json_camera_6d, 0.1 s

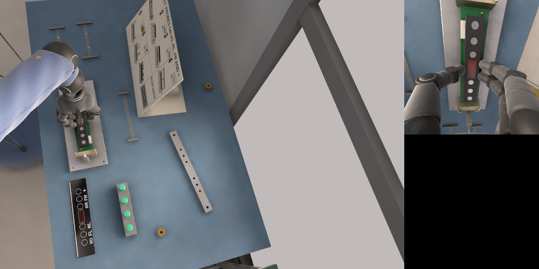R -439 -57 1132, -24 37 90, -93 16 -32, 28, tips 0 -26 176, 15 25 178, -15 25 178. Base. Camera 2002, 16 -34 -93
{"arm": {"position": [-0.439, -0.057, 1.132], "rotation": [0.264, 0.913, -0.310, -0.935, 0.163, -0.316], "gripper": 0.028, "thumb": [0.000, -0.026, 0.176], "index": [0.015, 0.025, 0.178], "middle": [-0.015, 0.025, 0.178]}, "base": [0.000, 0.000, 0.000]}

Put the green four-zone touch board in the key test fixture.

{"arm": {"position": [-0.438, -0.057, 1.134], "rotation": [0.264, 0.913, -0.310, -0.935, 0.164, -0.314], "gripper": 0.013, "thumb": [0.000, -0.013, 0.171], "index": [0.015, 0.015, 0.174], "middle": [-0.015, 0.015, 0.174]}, "base": [0.000, 0.000, 0.000]}
